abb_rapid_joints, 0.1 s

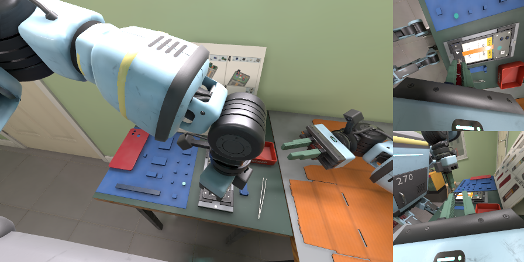R joints 87 54 -65 86 -19 81 -97, 477 -191 112, -32 95 0, 95 32 0, 20. L joints 145 8 -107 114 104 -70 -18, 372 -22 79, 0 0 -100, 88 -47 0, 10. Torso joints 304. Base. Head 9 49. Camera 223 12 438, 65 10 -75, 15 -99 0
T_ROB_R: MoveAbsJ [87.5,54.4,-64.8,86.0,-18.8,80.7,-96.6], vmax, fine, tool0;
T_ROB_R: g_MoveTo 19.7;
T_ROB_L: MoveAbsJ [144.7,7.9,-106.7,113.9,104.3,-69.7,-17.6], vmax, fine, tool0;
T_ROB_L: g_MoveTo 10.0;
Set_torso [303.5];
Set_base [0.0,0.0,0.0];
Set_head [8.7,48.6];

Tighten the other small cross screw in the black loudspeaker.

T_ROB_R: MoveAbsJ [87.4,54.4,-64.8,85.9,-18.8,80.8,-96.7], vmax, fine, tool0;
T_ROB_L: MoveAbsJ [147.2,5.9,-108.9,112.9,106.6,-66.9,9.6], vmax, fine, tool0;
T_ROB_L: g_MoveTo 0.0;
Set_base [-0.1,0.0,0.0];
